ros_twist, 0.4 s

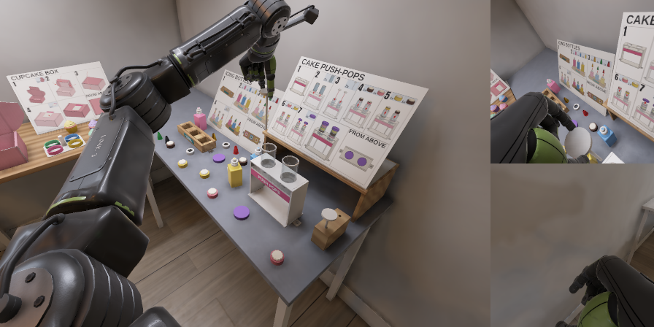R 519 -453 1048, 57 20 -80, 32 -95 0, 26, tips 15 18 124, 15 75 126, 6 43 74, -10 40 66, -21 39 59. L 600 440 1177, 16 -9 -98, -49 -87 0, 22, tips 16 -21 125, 15 -71 125, 6 -45 63, -10 -43 56, -22 -41 51. Base. Head 42 38. Camera 87 57 1415, 59 53 -61, 67 -75 0

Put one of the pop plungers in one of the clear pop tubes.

right_twist: {linear: {x: 0.001, y: 0.002, z: 0.000}, angular: {x: 0.00, y: 0.00, z: 0.00}}
right_gripper: {position: 0.026}
right_thumb: {thumb_x: 0.000, thumb_y: 0.000, thumb_z: 0.000}
right_index: {index_x: 0.000, index_y: 0.000, index_z: 0.000}
right_middle: {middle_x: 0.000, middle_y: 0.000, middle_z: 0.000}
right_ring: {ring_x: 0.000, ring_y: 0.000, ring_z: 0.000}
right_little: {little_x: 0.000, little_y: 0.000, little_z: 0.000}
left_twist: {linear: {x: -0.015, y: 0.048, z: -0.073}, angular: {x: 0.00, y: 0.00, z: 0.00}}
left_gripper: {position: 0.007}
left_thumb: {thumb_x: 0.000, thumb_y: 0.000, thumb_z: 0.000}
left_index: {index_x: 0.000, index_y: 0.000, index_z: 0.000}
left_middle: {middle_x: 0.000, middle_y: 0.000, middle_z: 0.000}
left_ring: {ring_x: 0.000, ring_y: 0.000, ring_z: 0.000}
left_little: {little_x: 0.000, little_y: 0.000, little_z: 0.000}
cmd_vel: {linear: {x: 0.000, y: 0.000}, angular: {z: 0.000}}
head: {pan: 0.00, tilt: 0.00}
